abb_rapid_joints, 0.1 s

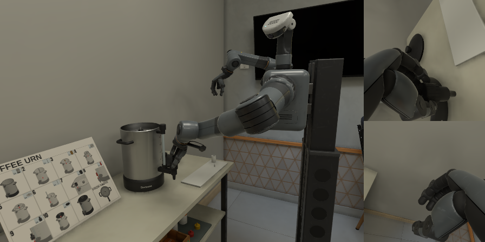R joints 113 128 -90 135 -97 83 -121, 400 -337 398, 1 -1 -100, 87 -50 1, 30, tips 16 23 124, 26 70 125, 6 70 125, -13 40 66. L joints 19 85 -46 132 58 -28 -28, 494 212 135, 44 10 -89, -20 98 1, 31, tips 17 -22 123, 26 -70 124, 6 -69 125, -13 -40 63. Torso joints 672. Base. Camera 116 1163 539, 33 -92 -20, -94 -33 -3
T_ROB_R: MoveAbsJ [112.8,127.7,-90.4,134.7,-97.0,82.8,-121.2], vmax, fine, tool0;
T_ROB_R: g_MoveTo 30.5;
T_ROB_R: Set_thumb [16.4,23.2,123.8];
T_ROB_R: Set_index [25.7,70.3,124.6];
T_ROB_R: Set_middle [5.6,70.0,124.5];
T_ROB_R: Set_ring [-13.1,40.3,66.4];
T_ROB_L: MoveAbsJ [18.7,85.2,-46.1,131.9,58.4,-28.3,-27.9], vmax, fine, tool0;
T_ROB_L: g_MoveTo 30.6;
T_ROB_L: Set_thumb [16.8,-22.1,123.3];
T_ROB_L: Set_index [25.6,-69.5,124.3];
T_ROB_L: Set_middle [5.6,-68.8,125.0];
T_ROB_L: Set_ring [-13.2,-40.3,62.9];
Set_torso [672.0];
Set_base [0.0,0.0,0.0];

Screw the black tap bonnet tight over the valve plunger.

T_ROB_R: MoveAbsJ [112.9,127.3,-90.3,134.6,-96.9,83.0,-121.1], vmax, fine, tool0;
T_ROB_R: g_MoveTo 30.7;
T_ROB_R: Set_thumb [16.6,22.7,123.4];
T_ROB_R: Set_index [25.8,70.4,124.6];
T_ROB_R: Set_middle [5.6,69.4,124.5];
T_ROB_R: Set_ring [-13.3,40.3,65.8];
T_ROB_L: MoveAbsJ [27.2,87.4,-49.4,128.3,88.9,-29.3,-60.0], vmax, fine, tool0;
T_ROB_L: g_MoveTo 15.6;
T_ROB_L: Set_thumb [17.7,-31.0,121.7];
T_ROB_L: Set_index [25.6,-66.9,123.7];
T_ROB_L: Set_middle [5.6,-64.2,123.6];
T_ROB_L: Set_ring [-13.2,-40.3,60.2];
